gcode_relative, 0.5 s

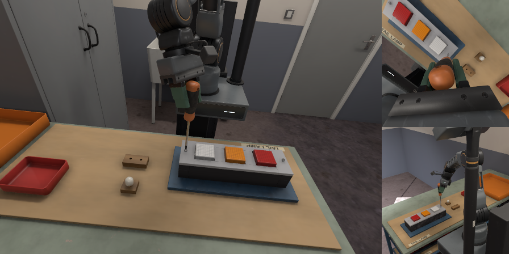R 464 -43 243, 23 29 -93, 78 -62 0, 32. Base. Camera 880 -28 461, -81 0 -58, -7 99 8

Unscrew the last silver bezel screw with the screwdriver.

G91 G1 X-2.1 Y6.7 Z0.2 A0.5 B-0.3 C-47.6 S1.2
